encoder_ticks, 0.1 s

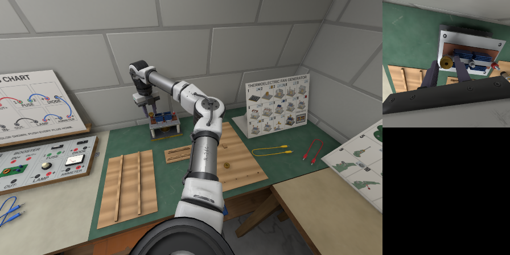R joints 25 97 -86 68 -85 96 -164, 859 107 140, 0 0 -100, 48 -88 0, 35. Torso joints 660. Base. Camera 251 -13 591, 72 -11 -69, -15 -99 0
2327,3151,1069,2825,1081,3145,177,35,660,0,0,2048

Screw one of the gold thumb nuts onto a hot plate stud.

2327,3151,1069,2825,1081,3146,167,21,660,0,0,2048
